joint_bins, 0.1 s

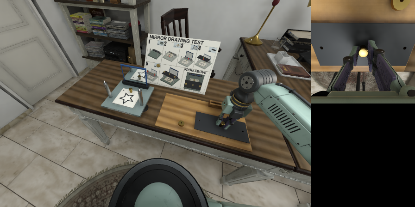R joints 101 95 -81 116 99 -96 -150, 543 -296 45, 0 0 -100, -25 -97 0, 20. Torso joints 562. Base. Camera 234 4 519, 66 4 -75, 6 -100 0

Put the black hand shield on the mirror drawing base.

126 131 134 128 134 124 131 0 128 128 128 128
